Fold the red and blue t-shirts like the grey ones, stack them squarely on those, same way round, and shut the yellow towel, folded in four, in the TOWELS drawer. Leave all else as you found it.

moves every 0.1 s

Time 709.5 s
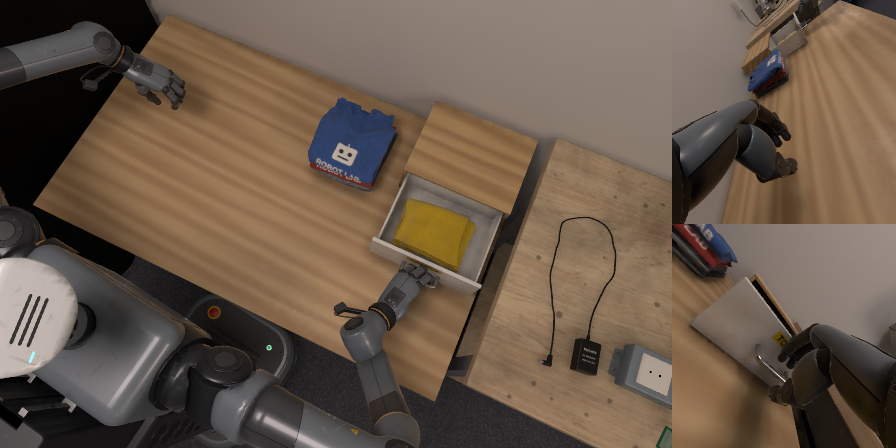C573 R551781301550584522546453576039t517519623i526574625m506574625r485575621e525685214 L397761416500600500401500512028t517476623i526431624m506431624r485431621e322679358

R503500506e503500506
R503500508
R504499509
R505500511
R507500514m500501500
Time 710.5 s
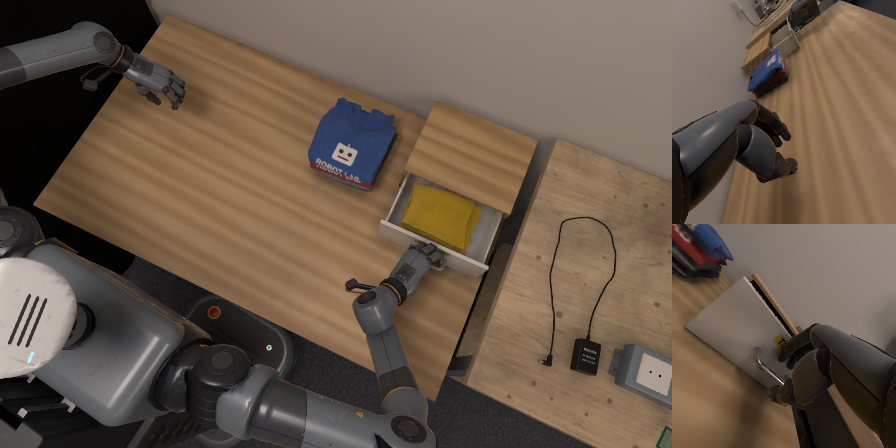C573 R558781315550584522546453576038t517519623i526574625m506573624r485575621e529690222 L397761415500600500401500513028t517476623i526431624m506431624r485431621e322679358

R511500524m500503500
R511500524
R511499523
R510499522
R510499522
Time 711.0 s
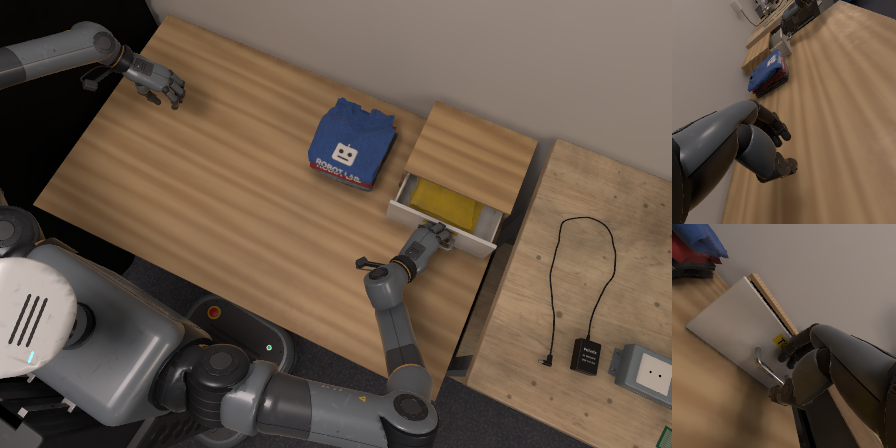C573 R563781326550584522546454576038t517519623i526574625m506573624r485575621e531695230 L397761416500600500401500512028t517476623i526431624m506431624r485431621e322679358

R509499521m500503501e503504516
R509500518
R508500516
R507500514
R505500512
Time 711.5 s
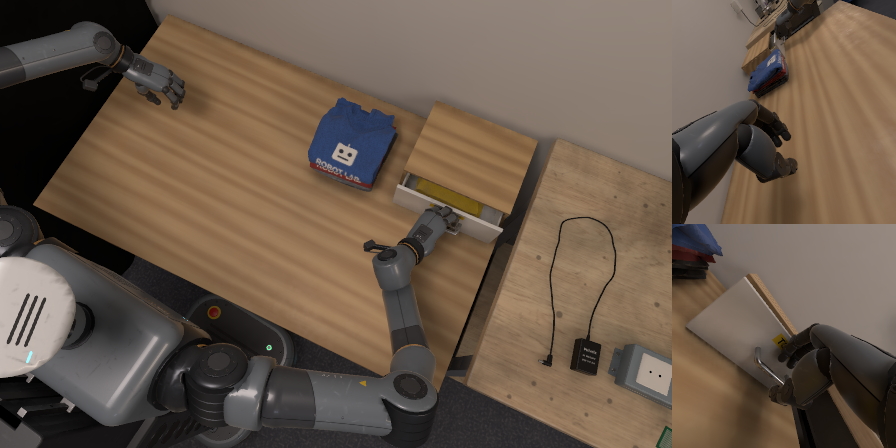C573 R568781337550584522546453576039t517519623i526574625m506574625r485575621e532698237 L397761416500600500401500512028t517476623i526431624m506431624r485431621e322679359

R505500510
R504500509
R503500507
R502500505
R502500504
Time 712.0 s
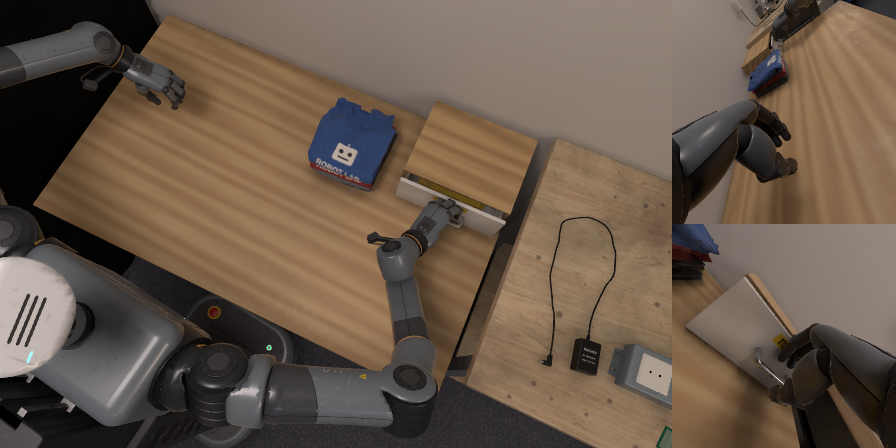C573 R570781342550584522546453576039t517519623i526574625m506574625r485575621e533699240 L397761416500600500401500513028t517476623i526431624m506431624r485431621e322679359

R501500503
hold
hold
hold
R501500501
R501500503
